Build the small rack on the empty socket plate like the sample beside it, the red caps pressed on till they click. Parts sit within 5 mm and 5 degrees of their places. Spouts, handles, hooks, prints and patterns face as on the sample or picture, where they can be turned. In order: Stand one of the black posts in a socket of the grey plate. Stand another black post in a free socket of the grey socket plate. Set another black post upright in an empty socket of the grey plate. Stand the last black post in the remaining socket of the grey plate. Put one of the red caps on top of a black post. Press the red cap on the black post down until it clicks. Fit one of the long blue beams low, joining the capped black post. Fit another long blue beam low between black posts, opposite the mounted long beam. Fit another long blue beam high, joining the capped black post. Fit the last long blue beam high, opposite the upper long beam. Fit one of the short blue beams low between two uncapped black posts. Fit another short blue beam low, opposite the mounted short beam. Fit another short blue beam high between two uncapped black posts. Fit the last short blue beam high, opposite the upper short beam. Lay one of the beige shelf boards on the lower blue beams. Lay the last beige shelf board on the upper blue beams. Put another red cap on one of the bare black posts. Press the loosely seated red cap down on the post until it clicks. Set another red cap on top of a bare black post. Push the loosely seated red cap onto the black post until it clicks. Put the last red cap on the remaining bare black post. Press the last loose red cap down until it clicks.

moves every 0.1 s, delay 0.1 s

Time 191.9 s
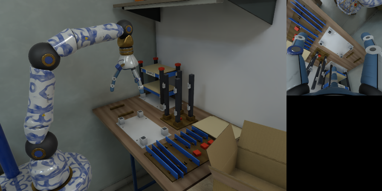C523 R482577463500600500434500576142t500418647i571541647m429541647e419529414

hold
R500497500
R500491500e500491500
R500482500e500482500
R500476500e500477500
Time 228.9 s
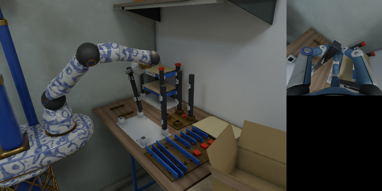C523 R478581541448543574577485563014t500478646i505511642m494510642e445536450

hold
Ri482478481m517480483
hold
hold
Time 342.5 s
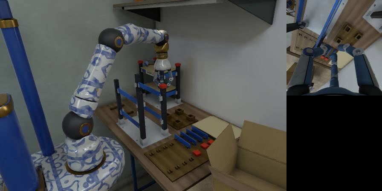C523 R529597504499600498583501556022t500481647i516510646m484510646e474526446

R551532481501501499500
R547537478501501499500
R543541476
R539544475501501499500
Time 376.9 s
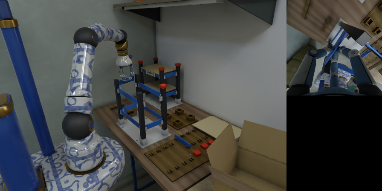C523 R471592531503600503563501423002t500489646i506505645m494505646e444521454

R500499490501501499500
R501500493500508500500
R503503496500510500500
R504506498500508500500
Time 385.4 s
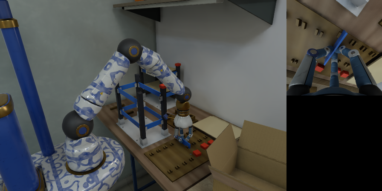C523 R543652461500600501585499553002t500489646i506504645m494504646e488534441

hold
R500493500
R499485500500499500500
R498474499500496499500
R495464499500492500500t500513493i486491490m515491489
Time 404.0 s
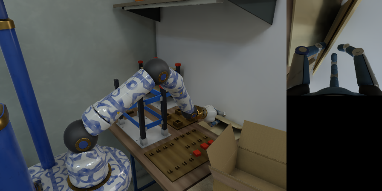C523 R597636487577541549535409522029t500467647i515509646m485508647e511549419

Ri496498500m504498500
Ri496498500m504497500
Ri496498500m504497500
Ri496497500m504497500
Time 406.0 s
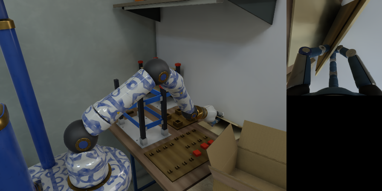C523 R597635487577539550534408521005t500478643i505498644m496498644e511550419

R496492497509500485500
R493488495514500479500
R489487493516500477500e514525498
R485486490515500478500e513525499
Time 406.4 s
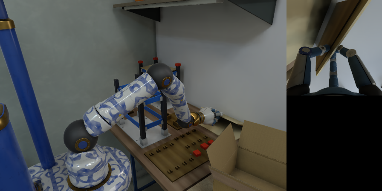C523 R595630485584510553508400505005t500479643i505499645m496499645e515556418

R480486484513500480500i467485470
R477486481511500484500
R481489483508500488500
R488493489505500492500
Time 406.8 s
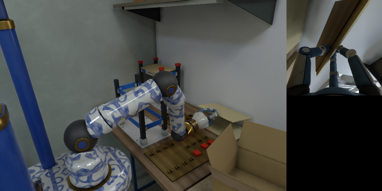C523 R586624478583483553486401491005t500479643i505499645m495499645e518561417

R494497495
hold
hold
R500499500501501499500
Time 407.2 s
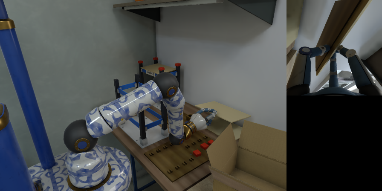C523 R585624477583479552483402489005t500479643i505499645m495499645e518562417

hold
hold
hold
B495500500
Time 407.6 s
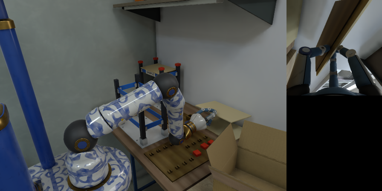C523 R585624477583479552482402489005t500479643i505499645m495499645e518562418

B487500500
B476500500
B467500501
B458500501
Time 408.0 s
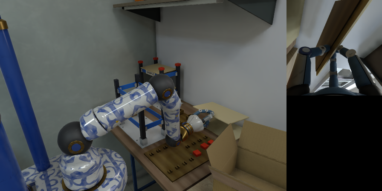C523 R577624473583479552482402489005t500479643i505499645m495499645e511562413

B451500501
B444500501
B439500501
B434500501
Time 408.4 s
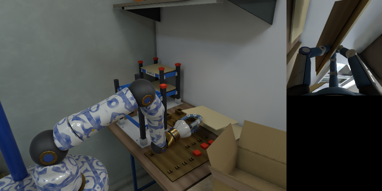C523 R554624459583479552482402488005t500479643i505499645m495499645e491562401

B432500501
B429500501
B429500501
B430500501
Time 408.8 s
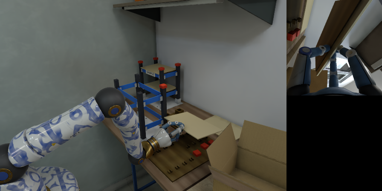C523 R532624445583479552482402488005t500479643i505499645m495499645e466562385

B434500501
B437500501
B442500501
B449500501
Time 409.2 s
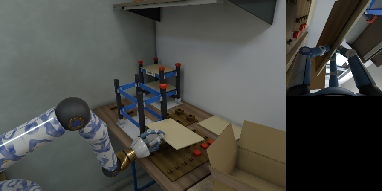C523 R509624431582479552482402488005t500479643i505499645m495499645e443562371

B457500501
B465500500
B474500500
B484500500
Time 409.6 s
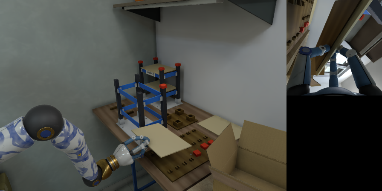C523 R495623422582479553482402488005t500479643i505499645m495499645e430562362

B493500500
hold
hold
hold
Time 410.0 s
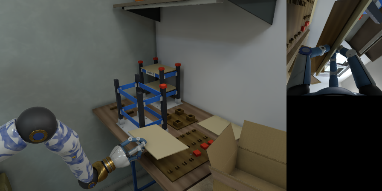C523 R494624422582479553482402488005t500479643i505499645m495499645e429562361

hold
R495499496501500500500
R488498492
R477496486502500501500
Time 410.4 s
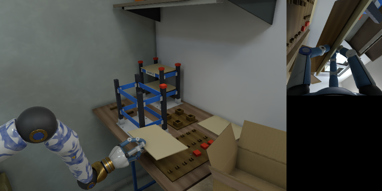C523 R492624420582479552483402488005t500479643i505499645m495499645e429561361

R467494481504501502500
R456493483506501502500
R451492492506501502500
R451492509506501503500
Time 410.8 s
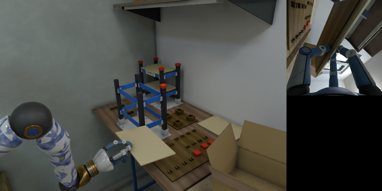C523 R472621415584479550487403481004t500479643i505499645m495499645e427557360

R454492526507501503500
R459493542507501502500
R464493551506501502500
R466493555505501503500
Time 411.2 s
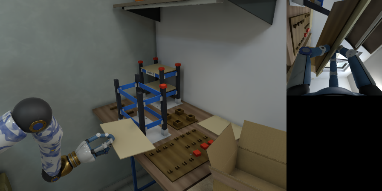C523 R457618430586478547490404473004t500479643i505499645m495499645e423559371

R467493556505501502500e486513531
R467494556505500502500e484516531
R468494554505500502500e482514530
R470494548505500502500e481513528
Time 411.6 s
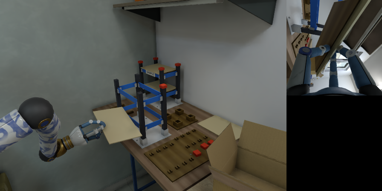C523 R444616454587478544494406467004t500479643i505499645m495499645e416565384

R476495540504500502500e483511523
R483496528e488508515
R490497517502499501500e492504509
R495498507e496502504
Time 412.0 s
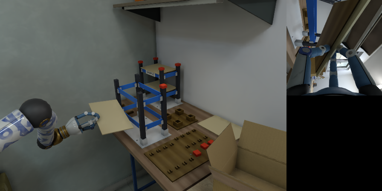C523 R437614467588479543496407463004t500479643i505499645m495499645e410569392

R499499502
hold
R501499499500500499500
hold
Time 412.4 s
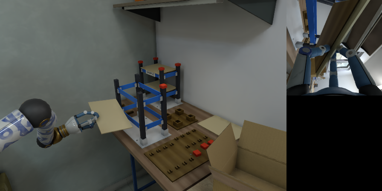C523 R436614467588479543496407462004t500479643i505499645m496499645e410569392

R500499500
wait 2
R505500503501498498500
R510500506502496496500
R516500509502496496500
